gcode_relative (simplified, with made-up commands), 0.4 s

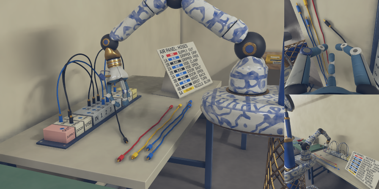R 545 75 133, -26 22 -94, 61 -72 -34, 24, tips 0 -20 147, 17 10 147, -17 10 147. Base. Camera 110 1279 530, 27 -92 -27, -96 -27 -3

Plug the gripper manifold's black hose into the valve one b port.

G91 G1 X-4.1 Y18.7 Z-25.6 A11.9 B7.7 C-5.9 S23.7
